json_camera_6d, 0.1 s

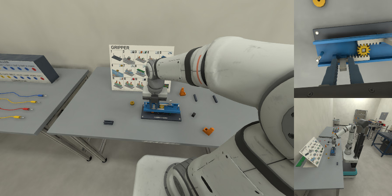R 37 44 562, 0 69 73, 100 6 -6, 20. Base. Camera 524, 0 -68 -73
{"arm": {"position": [0.037, 0.044, 0.562], "rotation": [0.086, -0.725, 0.683, 0.996, 0.060, -0.062], "gripper": 0.020}, "base": [0.000, 0.000, 0.000]}

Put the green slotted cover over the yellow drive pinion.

{"arm": {"position": [0.037, 0.021, 0.537], "rotation": [0.087, -0.725, 0.683, 0.996, 0.061, -0.062], "gripper": 0.060}, "base": [0.000, 0.000, 0.000]}
